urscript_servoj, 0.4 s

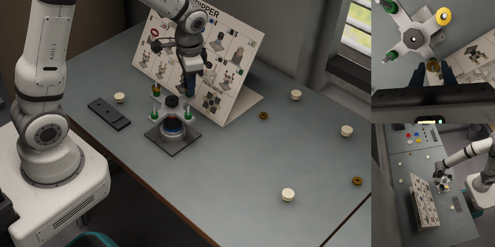R joints 15 13 122 0 45 -164, 459 -105 157, -1 1 -100, 52 86 0, 33. Torso joints 517. Base. Camera -301 -833 1068, 50 49 -71, 70 -72 0
servoj([0.2603, 0.2319, 2.1341, 0.0055, 0.7853, -2.8608])
rq_move(178)
set_torso([0.517])
set_base([0.000, 0.000, 0.0000])

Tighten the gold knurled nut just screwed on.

servoj([0.2606, 0.2326, 2.1333, 0.0055, 0.7861, -2.8627])
rq_move(228)
set_base([0.000, 0.000, -0.0001])
